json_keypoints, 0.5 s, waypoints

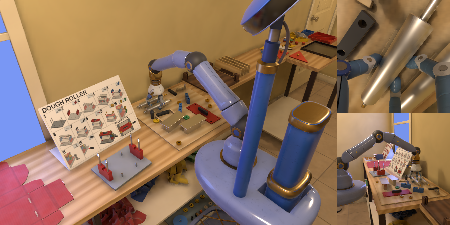R 645 -7 26, 1 -1 -100, 100 -1 1, 36, tips 0 -28 146, 20 15 145, -20 15 145. Base. Camera -396 796 909, 62 -53 -58, -66 -75 -1
{"arm": {"points": [643.8, -6.2, 145.7, 616.8, -6.5, 25.5, 672.8, -7.2, 26.0], "thumb": [0.0, -28.0, 145.9], "index": [19.8, 15.0, 145.1], "middle": [-20.2, 14.9, 144.6]}, "base": [0.0, 0.0, 0.000]}

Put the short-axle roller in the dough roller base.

{"arm": {"points": [643.0, -6.5, 180.6, 627.1, -7.0, 60.5, 661.2, -7.4, 60.8], "thumb": [0.0, -14.3, 141.1], "index": [8.4, 4.6, 139.2], "middle": [-9.2, 5.3, 139.7]}, "base": [0.1, 0.1, 0.000]}
